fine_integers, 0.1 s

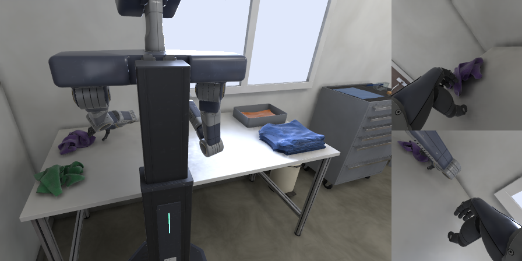R 476 -81 928, 8 6 -99, 80 58 10, 44, tips 15 17 124, 21 77 126, 4 77 126, -12 76 122, -28 79 109. L 573 315 841, 0 52 -85, 1 -85 -52, 62, tips 15 -9 124, 21 -85 125, 4 -85 125, -12 -86 122, -28 -88 110. Base. Camera -680 74 1491, 85 -26 -46, -27 -96 4
47641,-8115,92769,14055,27596,1414,4428,1468,1725,12419,2115,7652,12550,406,7653,12559,-1235,7643,12173,-2761,7854,10930,57280,31493,84061,-25962,-132,25,6170,1488,-868,12428,2088,-8533,12498,422,-8543,12506,-1246,-8566,12181,-2787,-8753,10963,0,0,0

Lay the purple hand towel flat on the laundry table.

47654,-8108,92730,14055,27598,1408,4429,1478,1701,12420,2112,7658,12547,410,7590,12552,-1233,7650,12170,-2759,7872,10929,57268,31748,83971,-25907,-234,-334,6141,1493,-859,12428,2084,-8551,12498,426,-8561,12509,-1243,-8585,12182,-2786,-8748,10965,-3,16,-2
